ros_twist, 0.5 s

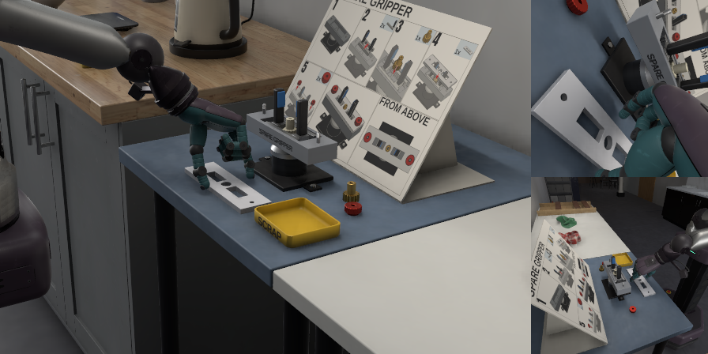R 508 147 22, 0 -41 -91, 100 1 0, 46, tips 15 5 125, 15 88 126, 6 43 74, -10 41 64, -22 40 58. Base. Camera -121 -1021 577, 47 79 -39, 86 -51 1

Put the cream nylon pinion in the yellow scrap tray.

twist: {linear: {x: 0.045, y: 0.001, z: 0.175}, angular: {x: 0.02, y: 0.00, z: 0.11}}
gripper: {position: 0.045}
thumb: {thumb_x: 0.000, thumb_y: 0.000, thumb_z: 0.000}
index: {index_x: 0.000, index_y: 0.000, index_z: 0.000}
middle: {middle_x: 0.000, middle_y: 0.000, middle_z: 0.000}
ring: {ring_x: 0.000, ring_y: -0.003, ring_z: 0.003}
little: {little_x: 0.000, little_y: 0.000, little_z: 0.000}
cmd_vel: {linear: {x: 0.000, y: 0.000}, angular: {z: 0.000}}
